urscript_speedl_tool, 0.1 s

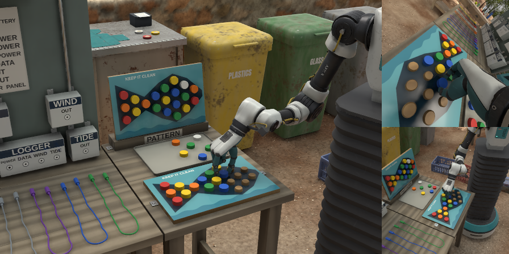R 113 815 1345, 0 100 0, -89 0 -45, 15, tips 15 26 124, 15 67 125, 7 45 63, -10 43 56, -22 42 51. Base. Camera 850, 0 44 90, 100 -1 0

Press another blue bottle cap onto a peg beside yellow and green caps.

speedl(in_tool([-0.010, 0.001, -0.028, -0.03, -0.06, -0.01]), a=5)
rq_move(204)
set_thumb([-0.001, -0.027, 0.002])
set_index([0.002, 0.025, 0.003])
set_middle([0.000, 0.000, 0.000])
set_ring([0.000, 0.000, 0.000])
set_little([0.000, 0.000, 0.000])
set_base([0.000, 0.000, 0.00])
